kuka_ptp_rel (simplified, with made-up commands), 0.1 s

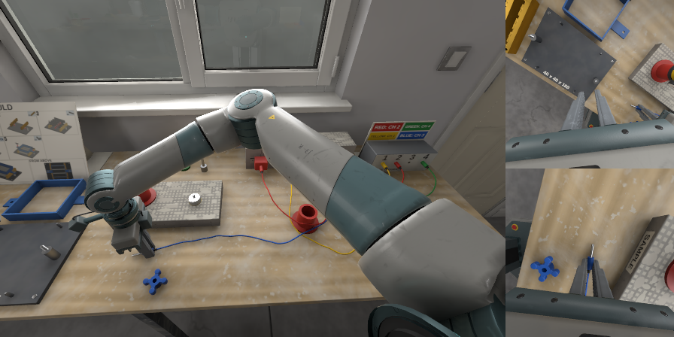R joints 91 -6 -108 91 91 -72 9, 497 160 13, 0 0 -100, 100 -5 0, 12. L joints 107 65 -97 104 99 -96 65, 559 431 211, 0 0 -100, 45 -89 0, 24. Torso joints 642. Base. Camera 134 -25 593, 69 -25 -68, -34 -94 0

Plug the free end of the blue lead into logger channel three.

R: PTP_REL {A1 1.32, A2 0.09, A3 0.85, A4 0.67, A5 0.76, A6 -0.95, A7 1.36}
R: GRIP(0.3)
